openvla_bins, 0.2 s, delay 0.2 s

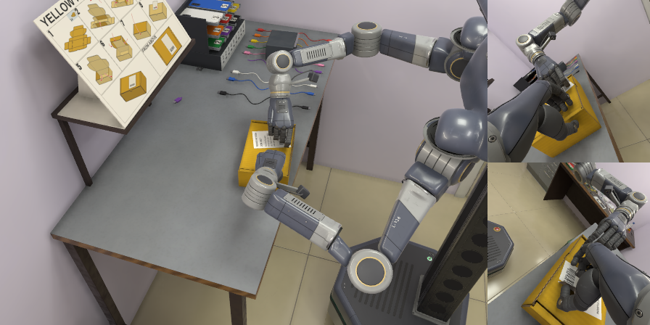R 128 -70 1355, 2 71 70, 3 70 -71, 26, tips 17 18 106, 16 75 107, 6 44 75, -10 41 66, -22 39 59. L 98 30 1257, 11 31 94, -21 94 -28, 29, tips 15 -26 124, 21 -72 125, 4 -67 124, -12 -73 121, -28 -75 109. Base. Camera 1005, -2 -69 -73

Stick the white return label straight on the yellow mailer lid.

128 129 128 128 128 128 69 128 128 128 128 128 128 128 128 128 128 128 128 128 128 128 128 128 128 128 128 128 85 128 129 128 128 128 128 128 126 129 128 128 128 128 128 128 128 128 128
